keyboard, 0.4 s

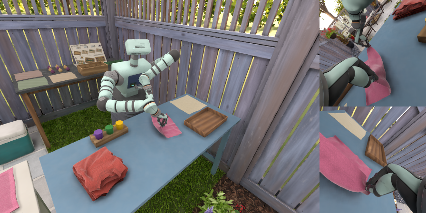R 45 668 836, 0 100 0, 95 0 31, 0, tips 14 32 104, 18 40 105, 3 37 105. L -52 641 1047, 0 100 0, -55 0 83, 0, tips 9 -45 100, 15 -40 103, 2 -46 106. Base. Camera 775, 2 53 85, 100 -4 0

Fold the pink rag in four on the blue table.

R> d27 w10 q1 L> d28 f4 w13 q1
